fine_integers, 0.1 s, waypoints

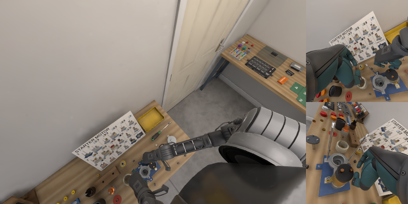R 212 -20 120, -6 5 -100, 67 74 0, 6, tips 17 32 106, 18 62 108, 7 43 73, -10 41 65. L 191 70 273, 0 0 -100, -100 0 0, 6, tips 18 -32 107, 18 -62 108, 7 -44 74, -10 -40 66. Base. Camera 200 -46 1026, 28 -32 -90, -75 -66 0
21159,-2011,11992,-10970,-28695,-413,577,1740,3180,10638,1833,6203,10771,654,4311,7285,-986,4055,6466,19088,6955,27274,22186,-22235,18,583,1788,-3213,10662,1801,-6220,10820,654,-4372,7380,-998,-4031,6591,0,0,0

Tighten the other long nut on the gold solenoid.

21166,-2072,14469,-10845,-28732,-396,557,1798,3204,10626,1858,6226,10854,654,4314,7299,-986,4055,6566,19073,6971,27270,22193,-22237,10,640,1823,-3235,10657,1737,-6220,10816,652,-4379,7397,-996,-4018,6476,25,26,-8
